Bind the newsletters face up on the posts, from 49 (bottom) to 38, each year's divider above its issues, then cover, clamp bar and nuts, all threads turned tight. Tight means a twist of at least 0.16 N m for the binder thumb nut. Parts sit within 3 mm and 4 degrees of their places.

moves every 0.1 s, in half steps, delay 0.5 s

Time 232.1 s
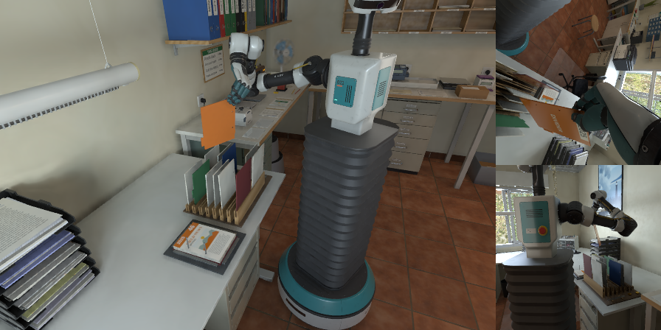C530 R479578507445580478569529434000t516541624i522554626m503552625r488549622l474553607e497583593

B508507506
B503501502
B505498503
B510498506
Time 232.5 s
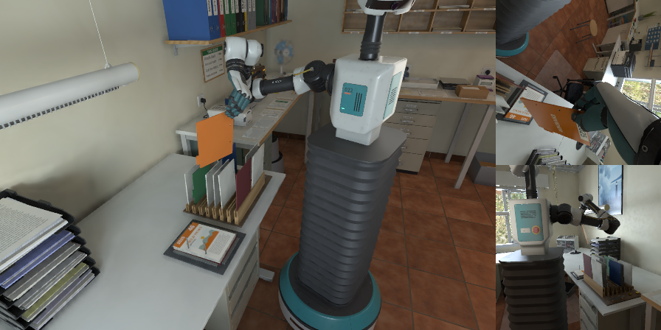C530 R480578475447581473575529440000t516541624i522554626m503552625r488549622l474553607e491582563

B515498509
B520497511
B525496513
B530496516
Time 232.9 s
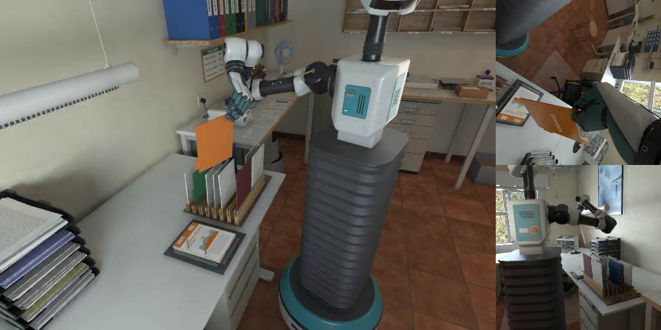C530 R481578470447580472576529441000t516541624i522554626m503552625r488549622l474553607e490581555

B533496518
B536495521
B539494522
B543494524
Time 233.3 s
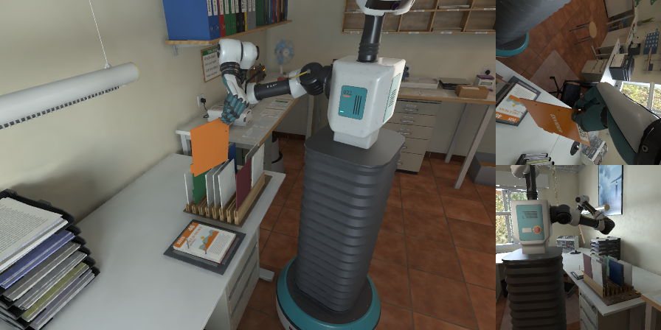C530 R476578462448580471577529444000t516541624i522554626m503552625r488549622l474553607e484584546

B546494525
B549494528
B550494529
B551493529
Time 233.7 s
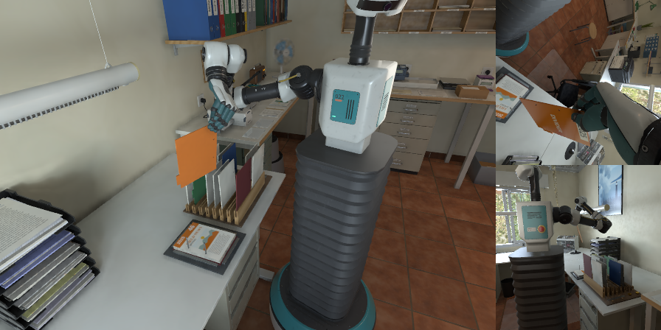C530 R468578445450580468580529448000t516541624i522554626m503552625r488549622l474553607e471583531

B553493529
B554493530
B554493530
B553493530
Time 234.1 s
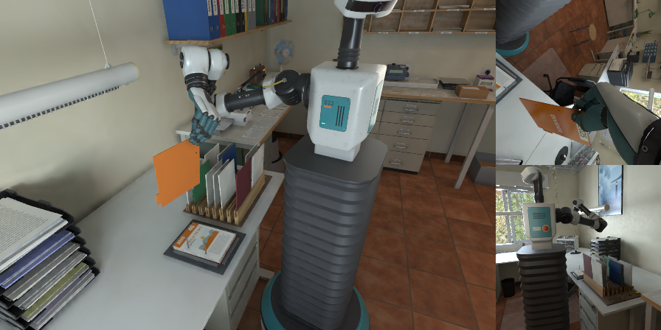C530 R457578422453580464584529454000t516541624i522554626m503552625r488549622l474553607e455583508

B553493530
B552493529
B551493529
B548494527
